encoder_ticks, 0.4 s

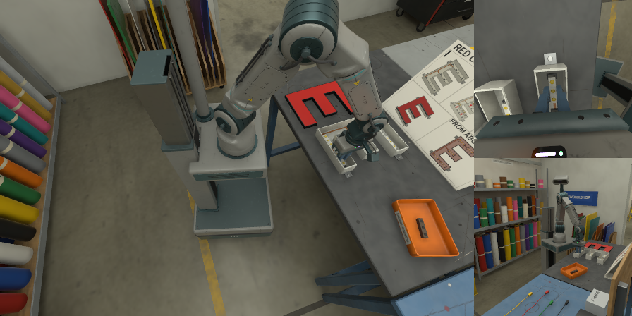R joints 41 23 30 125 -20 36 -103, 443 -106 27, 0 0 -100, -96 -28 0, 13. Torso joints 488. Base. Camera 75 -504 749, -2 50 -86, 100 -4 -5
2520,2315,2392,3473,1819,2456,874,13,488,0,0,2048

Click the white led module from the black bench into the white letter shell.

2505,2335,2377,3474,1802,2437,890,0,487,0,0,2048
